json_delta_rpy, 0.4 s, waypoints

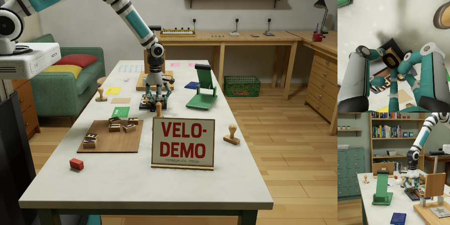R 600 226 40, -1 0 -100, -100 -1 1, 32, tips 0 -44 147, 25 -8 109, 8 12 147, -8 12 147, -25 -8 108. Base. Camera 688 -1095 558, -2 91 -40, 100 2 0

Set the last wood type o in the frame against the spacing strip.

{"arm": {"position": {"x": 1.5, "y": -0.1, "z": -0.9}, "rotation": {"roll": 0.0, "pitch": 2.2, "yaw": 0.0}, "grip": 0.11, "thumb": {"thumb_x": 0.0, "thumb_y": 13.0, "thumb_z": -3.3}, "index": {"index_x": 0.4, "index_y": 0.7, "index_z": 0.3}, "middle": {"middle_x": -2.7, "middle_y": -8.5, "middle_z": -4.5}, "ring": {"ring_x": 2.7, "ring_y": -7.3, "ring_z": -3.8}, "little": {"little_x": -0.1, "little_y": 0.0, "little_z": -0.1}}, "base": {"forward": 0.0, "left": 0.1, "turn_left": 0.0}}
